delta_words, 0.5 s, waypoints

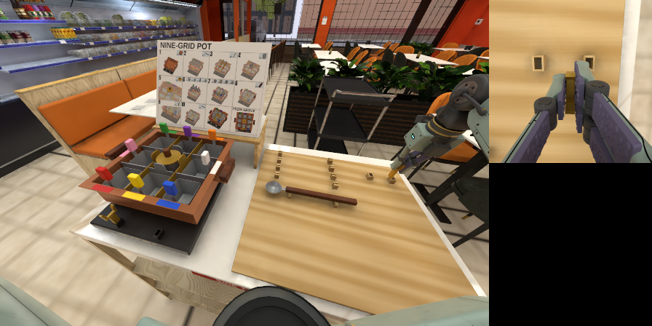R 497 347 392, 6 97 22, 97 0 -25, 7. Base. Camera 1344, 0 65 76, 100 0 0

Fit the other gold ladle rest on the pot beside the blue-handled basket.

R left 186 up 40 near 60 tipaway 0 close 7 B500500500
